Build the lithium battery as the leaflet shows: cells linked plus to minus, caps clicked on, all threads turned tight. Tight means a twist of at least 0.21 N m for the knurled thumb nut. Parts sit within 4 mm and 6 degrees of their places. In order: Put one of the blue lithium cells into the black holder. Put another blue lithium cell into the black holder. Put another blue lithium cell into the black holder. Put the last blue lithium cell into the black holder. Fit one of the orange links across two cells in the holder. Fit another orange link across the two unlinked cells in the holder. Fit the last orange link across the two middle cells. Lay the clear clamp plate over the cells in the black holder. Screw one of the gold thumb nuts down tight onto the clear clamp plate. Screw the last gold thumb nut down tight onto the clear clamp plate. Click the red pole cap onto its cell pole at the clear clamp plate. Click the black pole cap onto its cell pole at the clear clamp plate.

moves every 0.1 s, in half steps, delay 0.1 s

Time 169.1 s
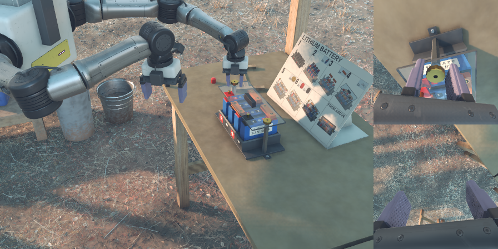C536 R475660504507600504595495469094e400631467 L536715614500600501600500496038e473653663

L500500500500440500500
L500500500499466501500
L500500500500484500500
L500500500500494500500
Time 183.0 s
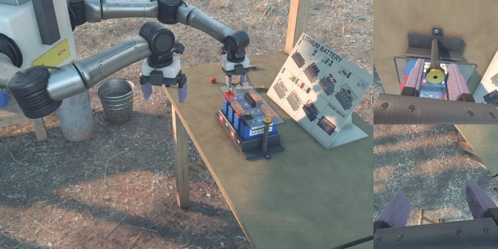C536 R475660504507600503595495469094e400631467 L536716614500600501596500528036e473654663

hold
hold
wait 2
L500498500500530500500
L500498500500566500500
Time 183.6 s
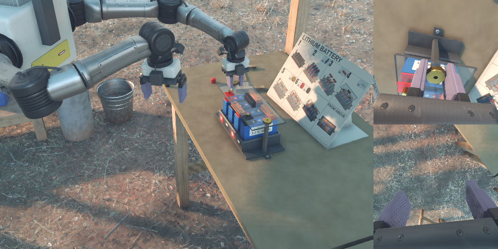C536 R475660504507600504595495469094e400631467 L536716614500600501594500534028e473653663

L500498500500594500500
L500498500500610500500
L500498500500618500500
L500498500500618500500
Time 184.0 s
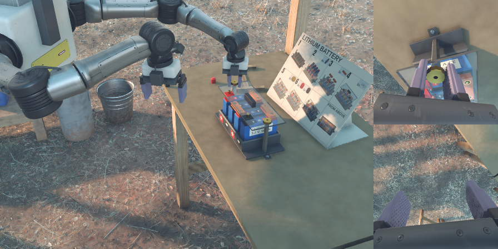C536 R475660504507600504595495469094e400631467 L536716614500600501596500472028e473654663

L500498500500618500500
L500498500500620500500e501494499
L500498500500620500500
L500498500500620500500
